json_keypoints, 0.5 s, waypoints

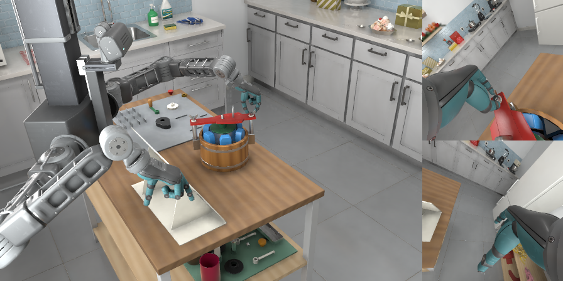R 399 -400 345, 0 0 -100, 98 18 0, 72, tips 15 -12 123, 16 105 124, 7 44 75, -10 40 66. L 609 337 230, -1 1 -100, -98 -22 1, 9, tips 16 -30 125, 15 -65 126, 6 -44 74, -10 -40 66. Base. Camera 618 -1254 1035, -10 85 -51, 99 8 -6
{"right": {"points": [399.0, -400.0, 464.7, 353.5, -408.1, 344.8, 443.7, -392.1, 344.5], "thumb": [15.1, -12.2, 123.0], "index": [15.6, 105.2, 123.6], "middle": [6.6, 43.7, 74.6], "ring": [-10.0, 40.4, 66.1]}, "left": {"points": [610.6, 335.5, 350.0, 594.9, 333.6, 230.2, 623.6, 340.0, 229.9], "thumb": [16.1, -29.7, 124.8], "index": [14.9, -64.5, 125.7], "middle": [6.4, -43.6, 74.5], "ring": [-10.0, -40.1, 65.8]}, "base": [0.0, 0.0, 0.000]}

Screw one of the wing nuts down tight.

{"right": {"points": [399.0, -400.2, 465.0, 353.6, -408.4, 345.2, 443.6, -392.4, 344.9], "thumb": [14.8, -11.9, 122.7], "index": [15.7, 105.4, 123.5], "middle": [6.6, 43.8, 74.5], "ring": [-10.0, 40.6, 65.5]}, "left": {"points": [610.8, 336.1, 351.3, 598.4, 342.4, 231.4, 621.3, 329.8, 231.2], "thumb": [15.2, -33.3, 123.1], "index": [15.9, -61.1, 124.3], "middle": [6.3, -43.5, 73.9], "ring": [-9.9, -40.1, 65.9]}}
